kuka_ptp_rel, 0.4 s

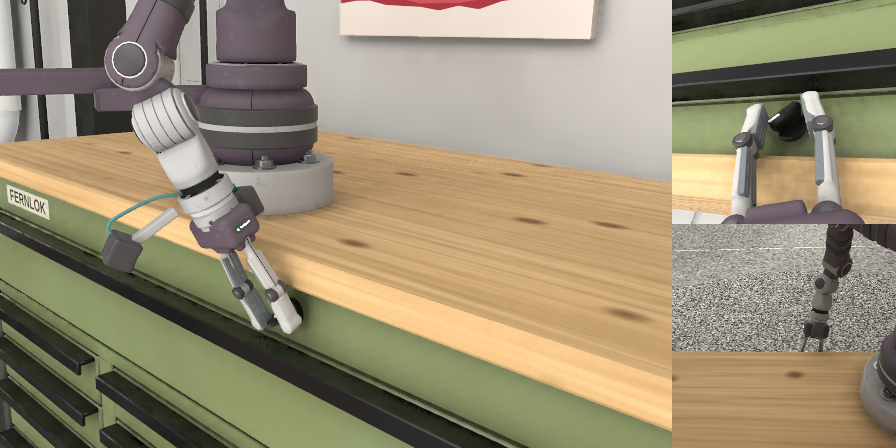R joints 22 74 -21 96 -46 18 -134, 214 -43 936, 2 44 -90, -89 -39 -22, 28. Camera 815 -203 1173, -91 33 -25, 34 94 1

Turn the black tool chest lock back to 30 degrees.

PTP_REL {A1 10.48, A2 4.39, A3 2.00, A4 1.61, A5 -6.95, A6 -5.99, A7 -15.60}
GRIP(0.0)
